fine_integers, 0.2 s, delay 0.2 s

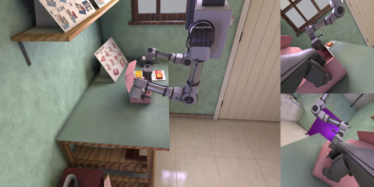R 376 -140 855, -4 35 -94, -10 93 35, 9, tips 15 35 123, 21 59 125, 5 60 125, -12 42 59, -28 39 53. L 366 83 851, 2 -31 -95, -4 95 -31, 4, tips 15 -37 124, 21 -56 126, 5 -55 125, -11 -54 122, -30 -56 109. Base. Camera 86 1116 1653, 23 -78 -58, -97 -26 -4
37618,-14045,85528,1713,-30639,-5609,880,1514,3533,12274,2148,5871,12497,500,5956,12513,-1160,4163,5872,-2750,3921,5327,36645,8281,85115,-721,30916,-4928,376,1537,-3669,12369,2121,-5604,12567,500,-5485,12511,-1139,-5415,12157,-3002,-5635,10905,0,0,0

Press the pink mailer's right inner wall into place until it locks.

37644,-13934,85310,2029,-31175,-1988,0,1832,6048,11169,2050,4492,12006,500,4529,11904,-1160,4212,5763,-2736,3960,5286,36614,8322,85023,-744,30927,-4949,0,1939,-6769,10969,1921,-3504,11569,500,-4480,12017,-1139,-4915,11958,-3202,-5434,10905,-12,6,1
